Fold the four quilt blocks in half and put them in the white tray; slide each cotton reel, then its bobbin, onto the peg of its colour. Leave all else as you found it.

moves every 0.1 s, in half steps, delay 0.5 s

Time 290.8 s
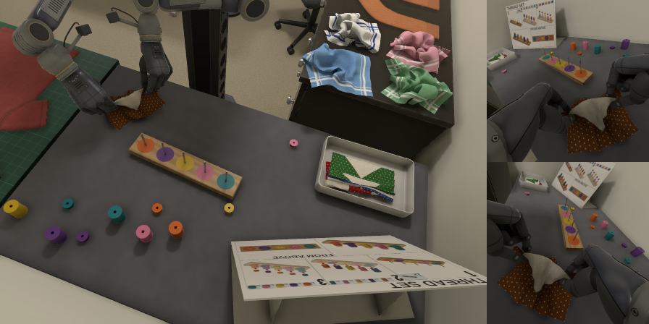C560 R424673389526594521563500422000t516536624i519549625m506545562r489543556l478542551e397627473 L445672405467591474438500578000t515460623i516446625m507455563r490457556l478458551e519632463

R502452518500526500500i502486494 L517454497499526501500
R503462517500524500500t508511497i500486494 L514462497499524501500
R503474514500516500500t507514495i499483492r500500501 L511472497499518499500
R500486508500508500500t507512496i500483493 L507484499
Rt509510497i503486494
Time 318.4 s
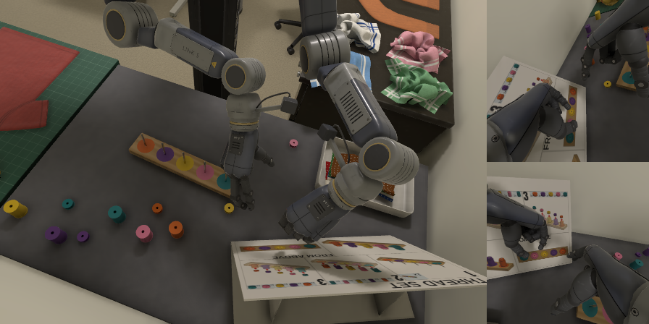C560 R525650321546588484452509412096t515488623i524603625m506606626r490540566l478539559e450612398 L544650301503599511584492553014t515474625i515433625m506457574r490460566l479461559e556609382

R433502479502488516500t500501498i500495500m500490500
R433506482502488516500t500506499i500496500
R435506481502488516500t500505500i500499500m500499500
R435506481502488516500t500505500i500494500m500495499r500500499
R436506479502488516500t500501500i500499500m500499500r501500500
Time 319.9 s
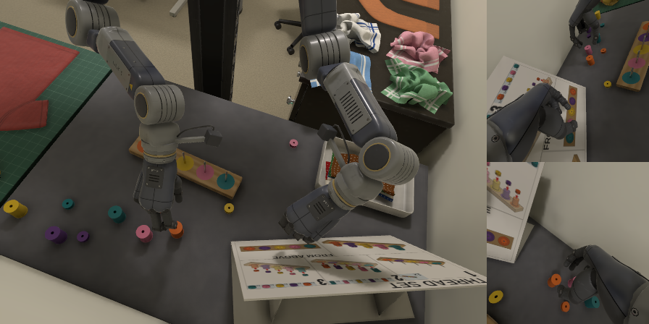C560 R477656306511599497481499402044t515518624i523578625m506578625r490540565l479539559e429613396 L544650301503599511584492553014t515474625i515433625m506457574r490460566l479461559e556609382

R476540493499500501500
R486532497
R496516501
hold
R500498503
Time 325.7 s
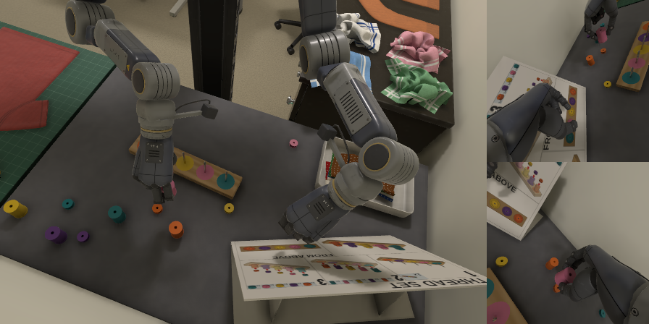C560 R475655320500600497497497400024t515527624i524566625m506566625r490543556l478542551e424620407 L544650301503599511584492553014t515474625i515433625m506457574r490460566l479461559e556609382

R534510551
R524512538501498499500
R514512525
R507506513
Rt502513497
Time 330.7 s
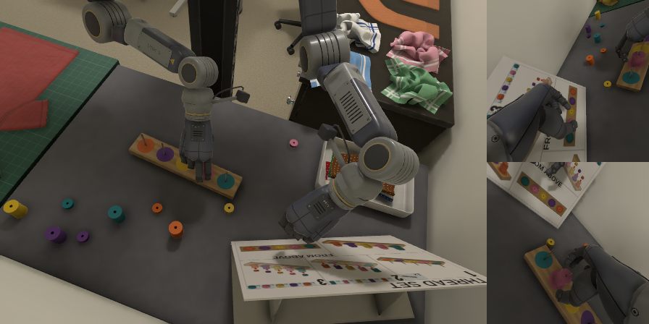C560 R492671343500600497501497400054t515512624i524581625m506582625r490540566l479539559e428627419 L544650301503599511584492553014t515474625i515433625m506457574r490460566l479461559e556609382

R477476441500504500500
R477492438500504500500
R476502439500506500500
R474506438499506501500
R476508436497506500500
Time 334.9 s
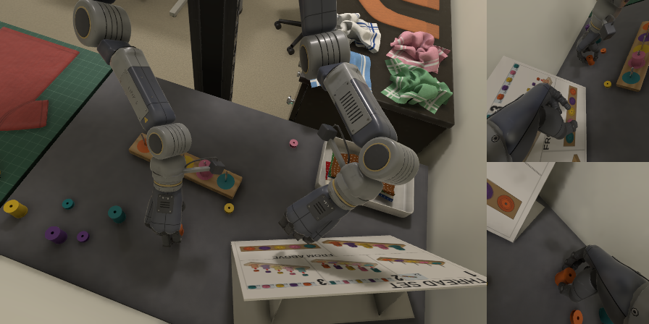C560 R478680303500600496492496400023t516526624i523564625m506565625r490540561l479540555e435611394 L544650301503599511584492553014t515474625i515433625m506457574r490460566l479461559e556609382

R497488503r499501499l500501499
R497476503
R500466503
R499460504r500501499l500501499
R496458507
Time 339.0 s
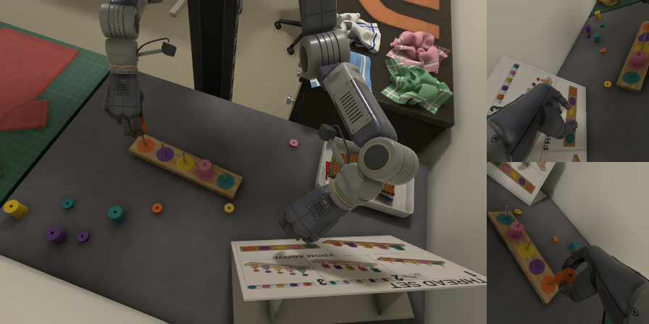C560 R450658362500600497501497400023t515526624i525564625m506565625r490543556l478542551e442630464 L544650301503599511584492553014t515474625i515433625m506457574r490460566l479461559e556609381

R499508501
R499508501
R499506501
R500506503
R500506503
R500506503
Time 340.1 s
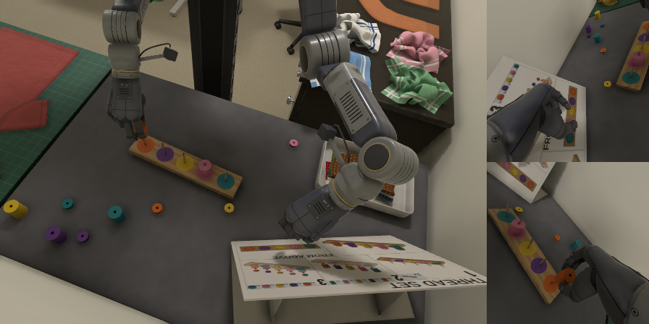C560 R451661362500600497501497400023t515526624i525564625m506565625r490543556l478542551e443630465 L544650301503599511584492553014t515474625i515433625m506457574r490460566l479461559e556609381

R500504503
R500510503
R499516501
R497520503
R499522504
R500522503
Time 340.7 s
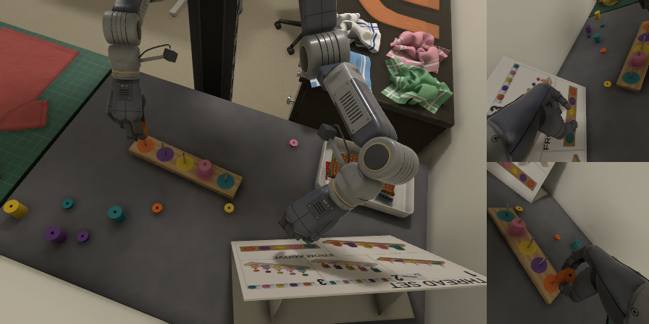C560 R450662362500600497501497400023t515526624i525564625m506565625r490543556l478542551e443629465 L544650301503599511584492553014t515474625i515433625m506457574r490460566l479461559e556609381

R500522503
R500522503
R500522503
R499520501
R499516501
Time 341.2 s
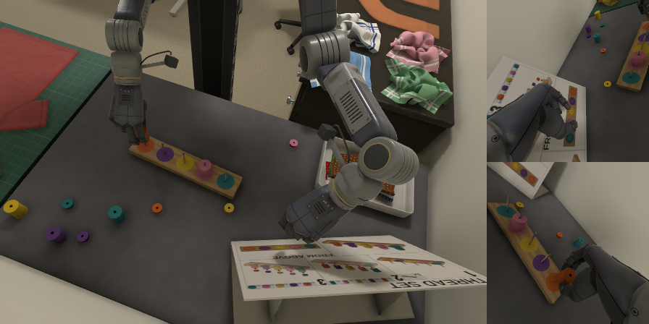C560 R450667362500600497501497400023t515527624i525564625m506565625r490543556l478542551e444629466 L544650301503599511584492553014t515474625i515433625m506457574r490460566l479461559e556609381

R499512501
R500506503t503524492i497487496
hold
hold
hold
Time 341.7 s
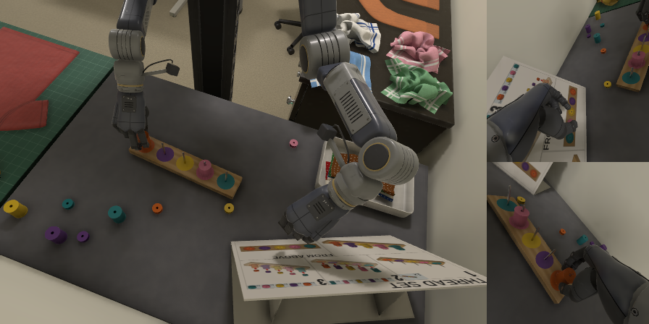C560 R450673362500600497501497400023t515527624i525564625m506565625r490543556l478542551e445629467 L544650301503599511584492553014t515474625i515433625m506457574r490460566l479461559e556609381

Rt502519495i498490497m500491497
Rt501506499i499497499m500497499
Rt500499500i500501500m500501500
Rt500498500i500502500m500502500
Rt500497500i500503500m500503500
Rt500496500i500504500m500504500
Rt500489500i500513500m500513500r500498504l500499504
Ri500513500m500513500r500499503l500499503
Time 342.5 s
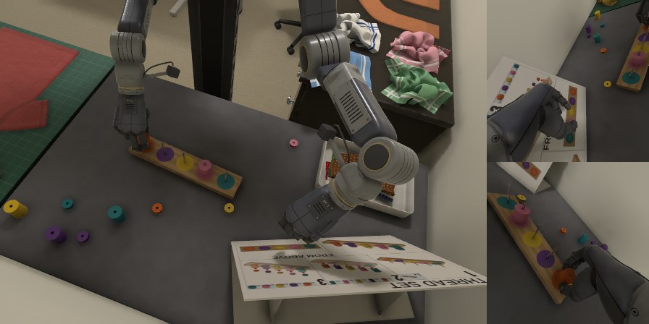C560 R450674362500600497501497400024t515526624i524564625m506565625r490543556l478542551e445629467 L544650301503599511584492553014t515474625i515433625m506457574r490460566l479461559e556609381

Rr500498507l501498506
Rr500499504l500499503
Rl500500503
Rr500500502l500500502
Rr500500502
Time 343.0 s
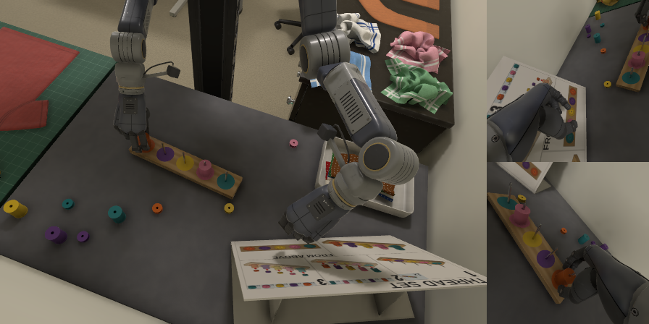C560 R451674362500600497501497400037t515520624i524571625m506572625r490542556l478541552e445629467 L544650301503599511584492553014t515474625i515433625m506457574r490460566l479461559e556609381

Rr500500502
Rr500500502l501500501
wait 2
R499482501
R499462501
R499448501
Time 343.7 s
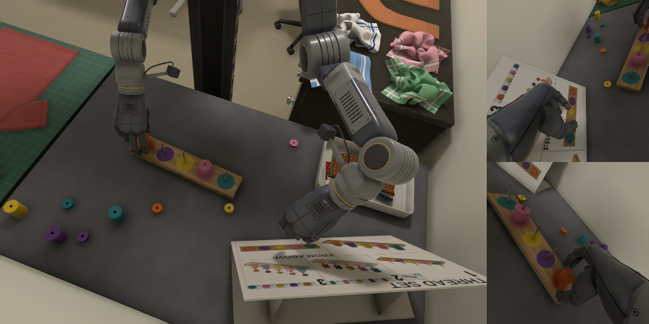C560 R451674362500600497501497400054t515512624i524581625m506582625r490540565l479539559e445629467 L544650301503599511584492553014t515474625i515433625m506457574r490460566l479461559e556609381

R494444500
R480446489500504500500
R466456478500506500500
R452474469499508499500
R445488465500508497500
R445496462500506500500
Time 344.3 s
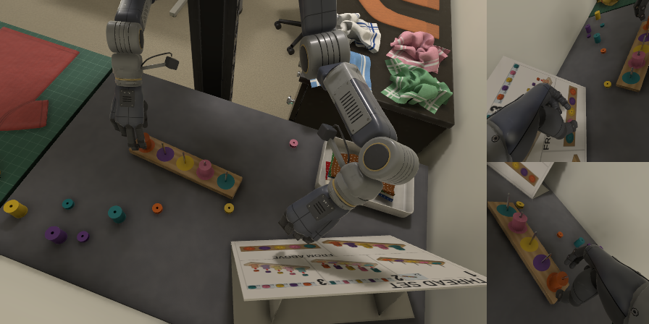C560 R450664362500600497501497400054t515512624i524581625m506582625r490540566l479539559e443629466 L544650301503599511584492553014t515474625i515433625m506457574r490460566l479461559e556609381

R446500464500506500500
R443500464500508500500
R442500462500508500500
R443502461500506500500
R442502459500506500500
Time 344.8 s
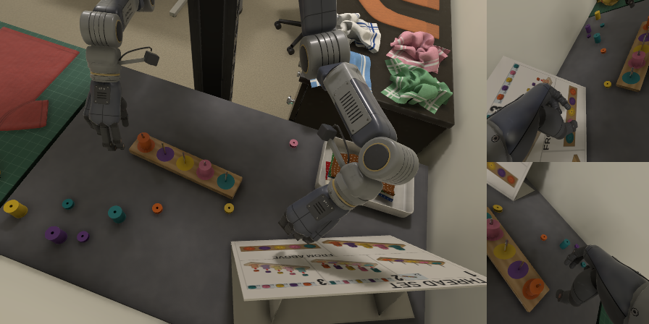C560 R438658353500600497495497400054t515512624i524581625m506582625r490540566l479540559e435632455 L544650301503599511584492553014t515474625i515433625m506457574r490460566l479461559e556609381

R440502461499506501500
R440502461497508500500e456490462
R440502461499508499500
R440504461500506500500
R443504461499506501500
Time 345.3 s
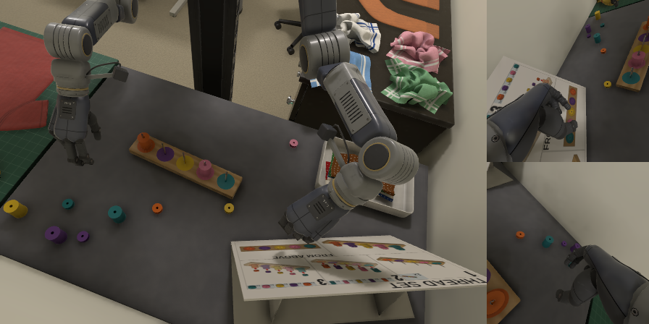C560 R424659343500600497489497401054t515512624i524581625m506582625r490540566l479539559e427632446 L544650301503599511584492553014t515474625i515433625m506457574r490460566l479461559e556609381

R445504462499506501500
R446504464500506500500
R447506465500504500500
R450506465497504500500
R452508466497504500500
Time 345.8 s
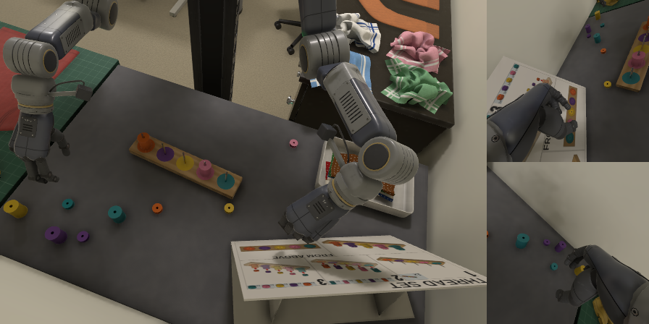C560 R408660331500600497483497402054t515512624i524581625m506582625r490540566l479540559e416630435 L544650301503599511584492553014t515474625i515433625m506457574r490460566l479461559e556609382

R455508469500504500500
R457512472500504500500
R459526473499504501500
R462544476
R476556485
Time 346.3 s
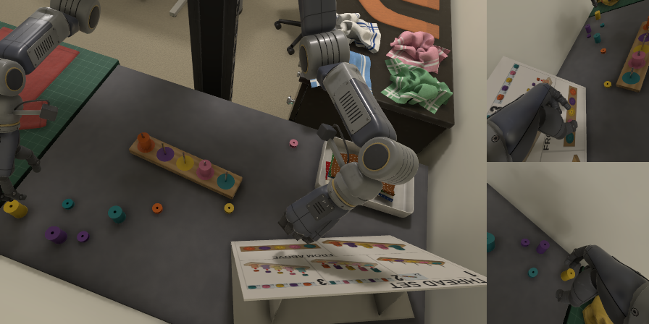C560 R394662321500600497478497403054t515512624i524581625m506582625r490540566l479540559e408625426 L543650301503599511584492553014t515474625i515433625m506457574r490460566l479461559e556609382

R489558494
R497548500
R500534503
R503516503
hold
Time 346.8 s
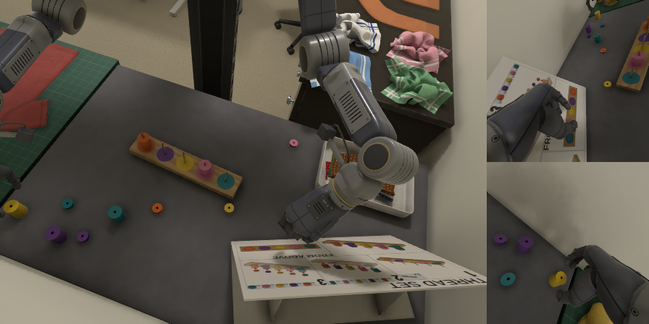C560 R382670313499600497475497403054t515512624i524581625m506582625r490540566l479540559e403620418 L543650301503599511584492553014t515474625i515433625m506457574r490460566l479461559e556609382

R500498503
hold
Rt500505500i500496500m500496500
Ri500495500m500495500
Rt500505500i500495500m500495500
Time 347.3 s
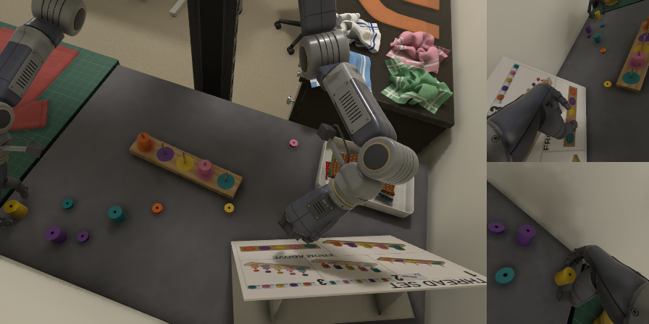C560 R382680313499600497475496403054t515512624i524581625m506582625r490540566l479540559e404620416 L543650301503599511584492553014t515474625i515433625m506457574r490460566l479461559e556609382

Rt500504500i500495500m500495500
Rt500504500i500495500m500495500
Ri500496500m500495500
Rt500504500i500496500m500495500
Rt500504500i500496500m500495500
Rt500504500i500496500m500495500
Rt500504500i500496500m500495500
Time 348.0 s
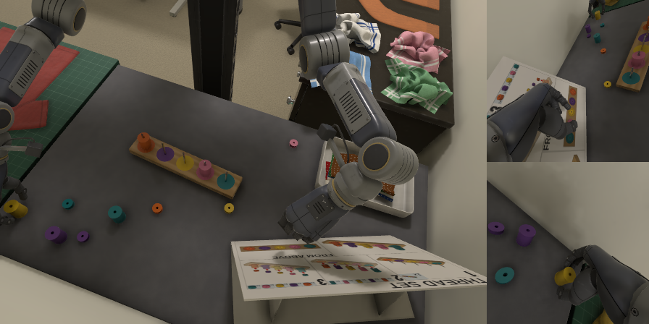C560 R382680313499600497475496403043t515518624i524575625m506576625r490540566l479540559e404620416 L543650301503599511584492553014t515474625i515433625m506457574r490460566l479461559e556609382

Rt500504500i500496500m500495500
Rt500499500i500496500m500499500
Rt500501500i500499500m500499500
Rt501512498i499496499m500495498r500500499l500500499
Rt502522494i499493497m500491496r500500497l500500497
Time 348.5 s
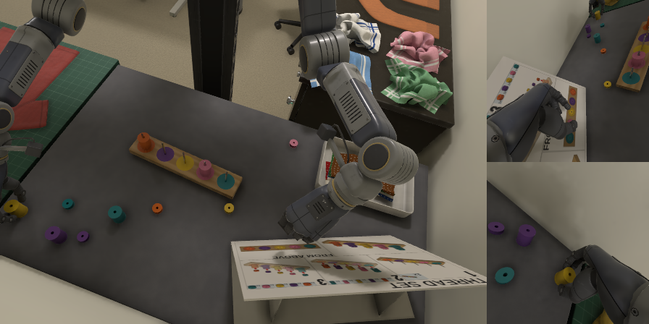C560 R382680313499600497475496403030t515523624i524568625m506568625r490540566l479540559e404620416 L543650301503599511584492553014t515474625i515433625m506457574r490460566l479461559e556609382

Rt502519495i499493498
Rt501519495i499491498m500490497r500500497
Rt501518495r500500497l501501498
Ri498490497m500489496l501501498
Rt501519495r500500497l501501498
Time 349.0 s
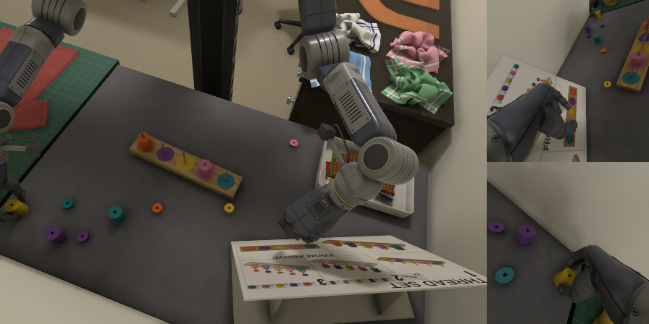C560 R382680313499600497475496403026t515524625i524566625m506565626r490540565l479540559e404620416 L543650301503599511584492553014t515474625i515433625m506457574r490460566l479461559e556609382

Rt501520494l500500498
Rr500501497l500500498
hold
Rl500501498
Rt502521494r499501499
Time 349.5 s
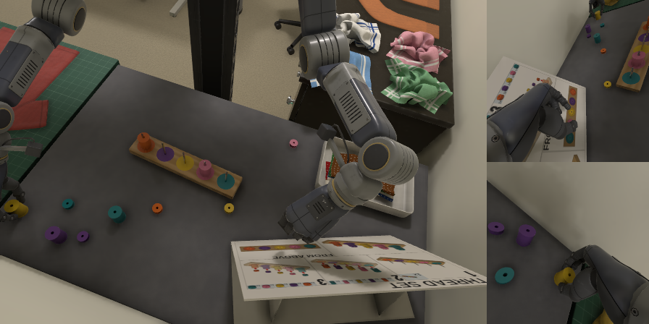C560 R382680313499600497475496403023t515526624i524565625m506565626r490540561l479540555e404620416 L543650301503599511584492553014t515474625i515433625m506457574r490460566l479461559e556609382

Rt502522493i499490497r499501499
Rm499489495
R501498501i498489497m499488495r500501499
Rt502523493
R501498501r500501499
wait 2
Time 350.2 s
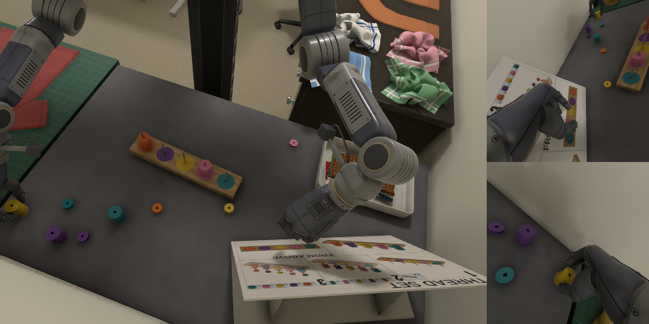C560 R382680313499600497475496403023t515526624i524565625m507564625r490542557l479541551e404620416 L543650301503599511584492553014t515474625i515433625m506457574r490460566l479461559e556609382

R500482503
R500462503
R504444504
R511436506
R526434511500496500500e494500509
R541440518500494500500e499504513
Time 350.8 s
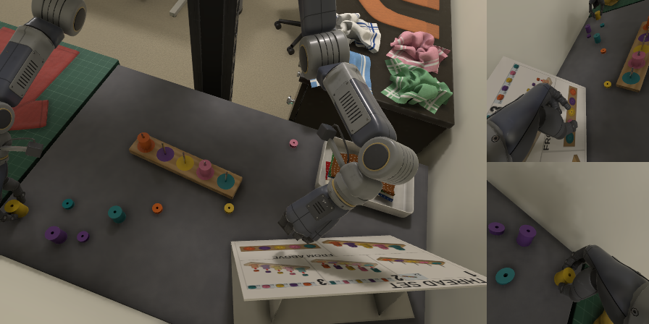C560 R382680312499600497475496403023t515527624i524565625m506564625r490543556l478542551e404620416 L543650301503599511584492553014t515474625i515433625m506457574r490460566l479461559e556609382

R551458522501494499500t502524492i498488496
R552476524501494499500t502526491i498487496m500487495
R554486522500494500500
R557490522500494500500
R560490525
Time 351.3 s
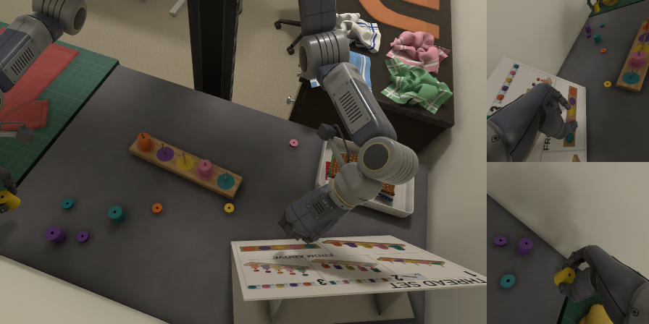C560 R385665313499600496476496403023t515527624i524565625m506564625r490543556l478542551e403620418 L543650301503599511584491553014t515474625i515433625m506457574r490460566l479461559e556609382

R562490525500496500500
R564490527500494500500
R567490526500494500500
R568492528501496499500
R569492529501496499500
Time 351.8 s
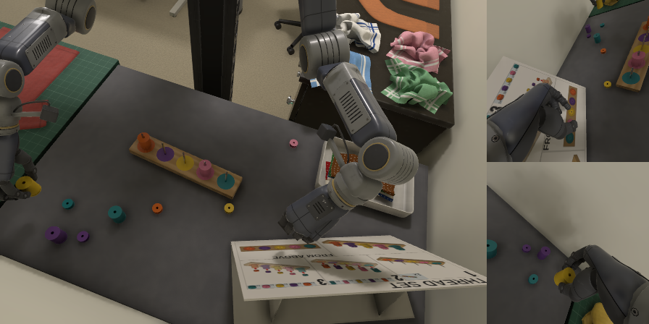C560 R401658320499600496482496402023t515527624i524565625m506564626r490543556l478542551e409625425 L543650301503599511584491553014t515474625i515433625m506457574r490460566l479461559e556609382

R569494529500496500500
R572494529500496500500
R572494529500496500500
R572496529500496500500
R571496531500494500500e507504507
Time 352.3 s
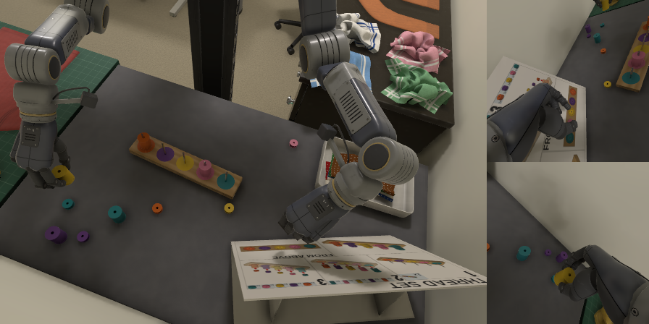C560 R419656326500600497486497401023t515527624i524565625m506564626r490543556l478542551e415628430 L544650301503599511584492553014t515474625i515433625m506457574r490460566l479461559e556609382

R571496531
R569498529501496499500
R571498528501494499500
R568498528500494500500
R567498529500494500500
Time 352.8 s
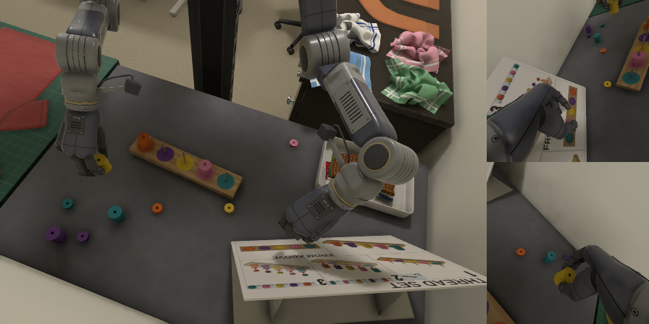C560 R436655333499600496489496401023t515527624i524565625m506564626r490543556l478542551e420630433 L544650301503599511584492553014t515474625i515433625m506457574r490460566l479461559e556609382

R567502529500494500500
R567504529500492500500
R567508529500492500500
R561510527501494499500
R548512520
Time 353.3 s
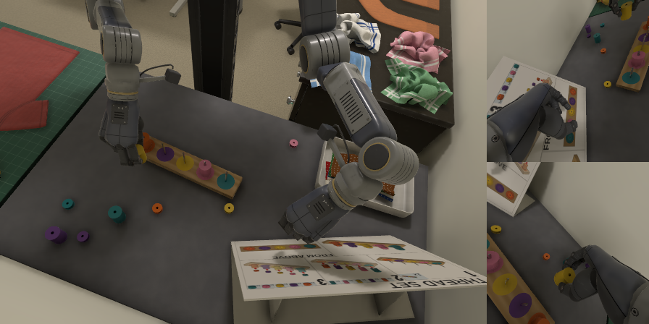C560 R458654341500600497495497400023t515527624i524565625m506564626r490543556l478542551e423631434 L544650301503599511584492553014t515474625i515433625m506457574r490460566l479461559e556609382

R530512513
R514506508499500499500
hold
hold
hold
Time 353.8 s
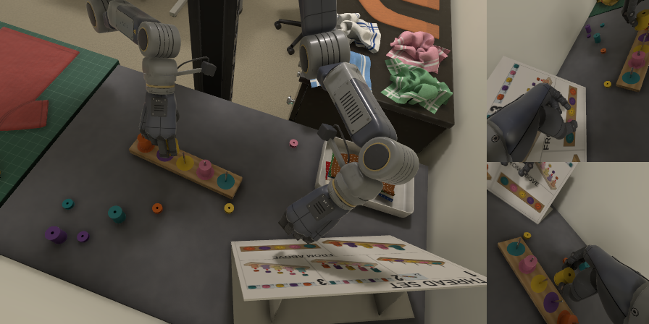C560 R474656348500600497500497400023t515527624i524565625m506564626r490543556l478542551e424631432 L544650301503599511584492553014t515474625i515433625m506457574r490460566l479461559e556609382

R499500501
hold
R499502501
R499504501
R497506503
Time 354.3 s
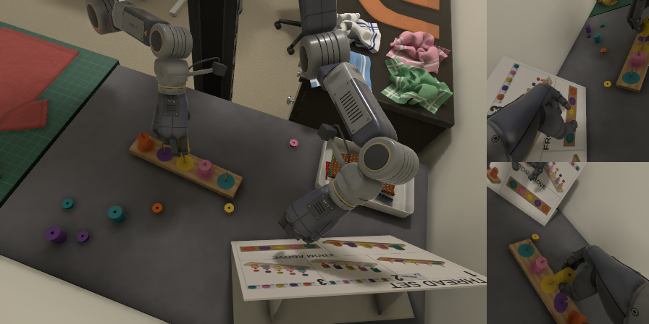C560 R479658349500600497501497400023t515527624i524565625m506564626r490543556l478542551e425631432 L544650301503599511584492553014t515474625i515433625m506457574r490460566l479461559e556609382

R497506503
R499506501
R499506501
R499508501
R497508503
R499506504
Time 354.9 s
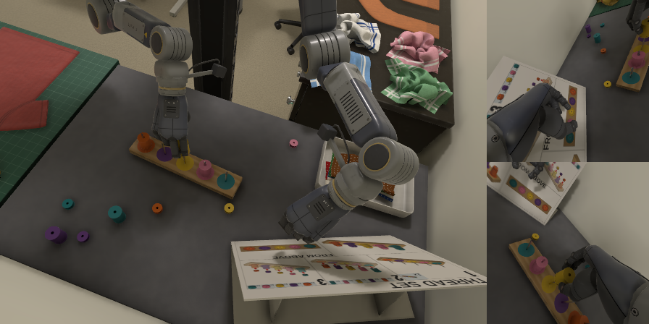C560 R478659349500600497501497400023t515527624i524565625m506564626r490543556l478542551e425631432 L544650301503599511584492553014t515474625i515433625m506457574r490460566l479461559e556609382

R500504503
R499502501
R499500501
hold
hold
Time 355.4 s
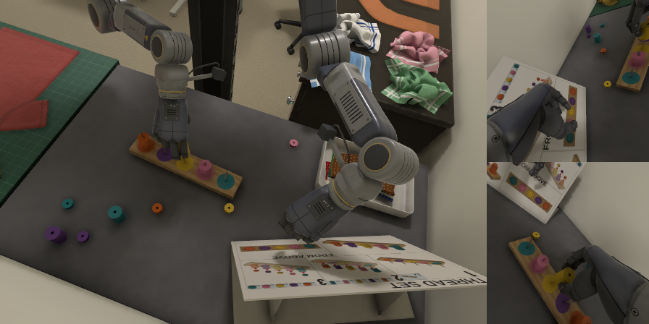C560 R478661349500600497501497400023t515527624i524565625m506564626r490543556l478542551e425631433 L544650301503599511584492553014t515474625i515433625m506457574r490460566l479461559e556609382

R499504501
R499510501
R499516501
R497520503
R499520504
R499522504
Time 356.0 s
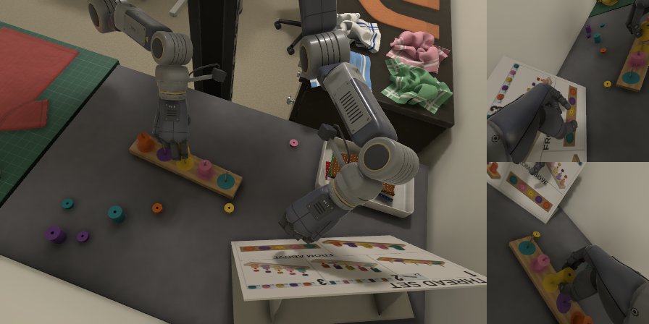C560 R478662349500600497501497400023t515527624i524565625m506564626r490543556l478542551e425631433 L544650301503599511584492553014t515474625i515433625m506457574r490460566l479461559e556609382

R499522501
R499522501
R499520501
R499520501
R499516501
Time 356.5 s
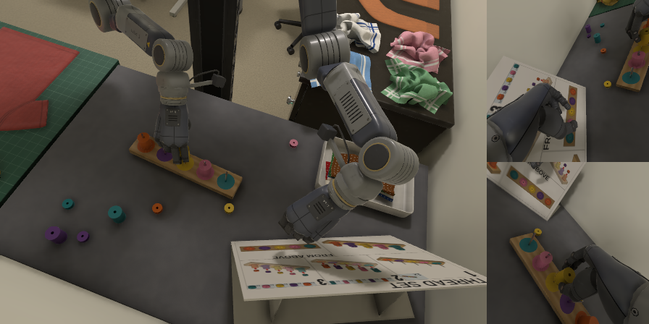C560 R478667349500600497501497400023t515527624i524565625m506564626r490543556l478542551e426631435 L544650301503599511584492553014t515474625i515433625m506457574r490460566l479461559e556609382

R499512504
R500506503
R499502501
hold
hold
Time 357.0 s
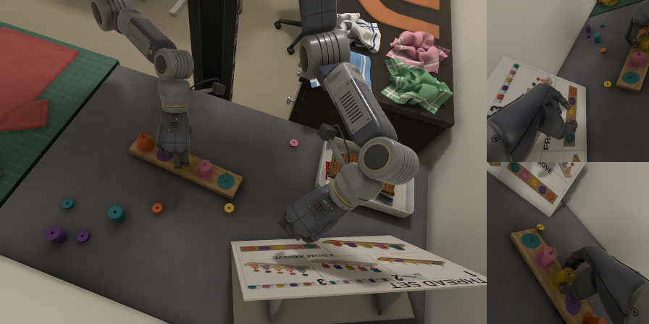C560 R478673349500600497501497400023t515527624i524565625m506564626r490543556l478542551e426632436 L544650301503599511584492553014t515474625i515433625m506457574r490460566l479461559e556609381

hold
hold
hold
R497498503
hold
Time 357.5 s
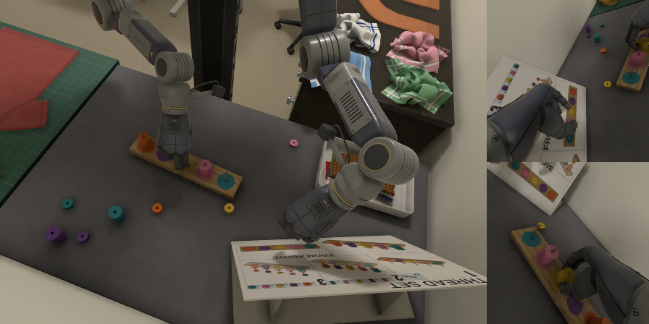C560 R478674349500600497501497400023t515527624i524565625m506564626r490543556l478542551e426632437 L544650301503599511584492553014t515474625i515433625m506457574r490460566l479461559e556609381

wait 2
Rt501513497i499494499m499493498
Rt499500500i500499500m500499500
Rt500498500i500501500m500501500
Rt500498500i500503500m501503500
Rt500497500i500504500m500504500
Rt500493500i500508500m500509500r500499502l500499502
Rt500491499i500511499m500512499r500497503l501497503
Rt500493500i500508500m500509499r500498506l500498505
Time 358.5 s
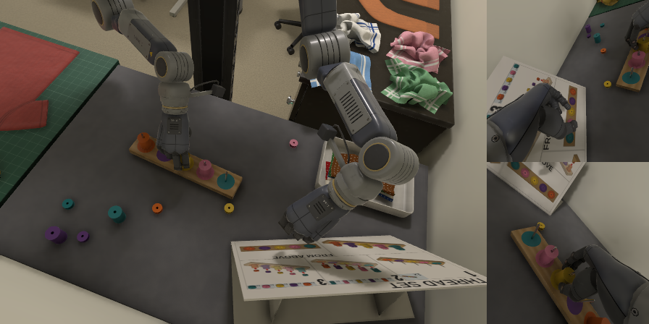C560 R478674349500600497501497400024t515526625i524566626m506565626r490543556l478542551e426632437 L544650301503599511584492553014t515474625i515433625m506457574r490460566l479461559e556609381

Rr500499504l500499503
Rl500500502
Rr500500502l501500502
Rr500500502
Rr500500502
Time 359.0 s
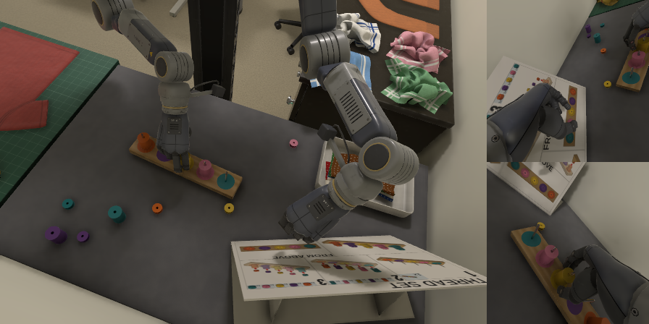C560 R478674349500600497501497400041t515518624i524574626m506575626r490541558l478540553e426632437 L544650301503599511584492553014t515474625i515433625m506457574r490460566l479461559e556609381

Rr500500502l500500502
Rr500500502
R499490501r500500502
R499472501
R499454501
R497444503e491496477
R489444494
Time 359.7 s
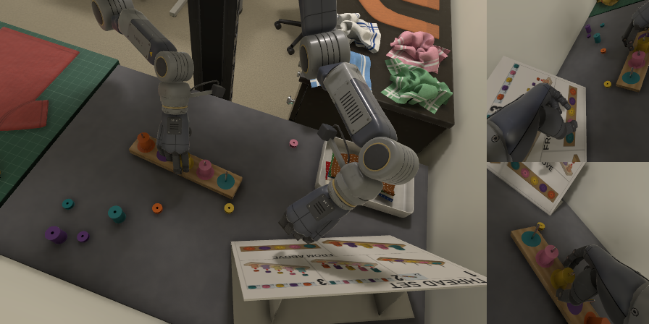C560 R478674349500600497501497400049t515514625i524579626m506579625r490540564l479539558e426632437 L544650301503599511584492553014t515474625i515433625m506457574r490460566l479461559e556609381

R470452482499504501500
R456466471500506500500
R449480464500506500500
R446492461500506500500
R445498462500506500500
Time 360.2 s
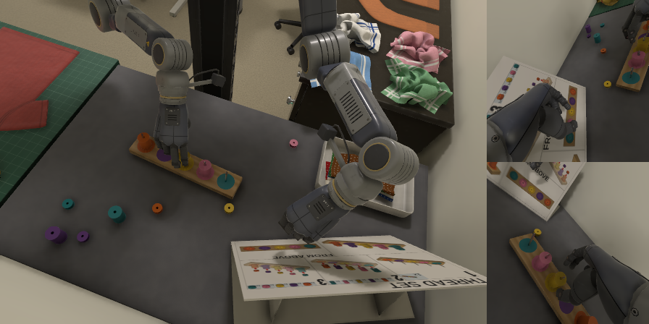C560 R478664349500600497501497400049t515514625i524579626m506579625r490540566l479539559e425631435 L544650301503599511584492553014t515474625i515433625m506457574r490460566l479461559e556609381

R445500462500506500500
R443502461500506500500
R442500459500506500500
R440500458
R440502458499504501500
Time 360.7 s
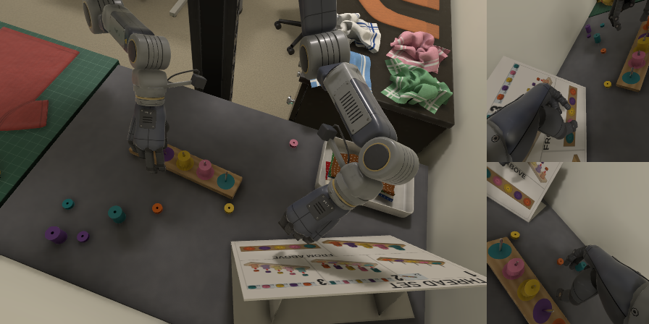C560 R464658339500600497495497400049t515514625i524579626m506579625r490540566l479539559e422630429 L544650301503599511584492553014t515474625i515433625m506457574r490460566l479461559e556609381

R440502458497506500500
R440502458499506499500
R440502458500506500500e476482468
R442504459500506500500e476480468
R443506461
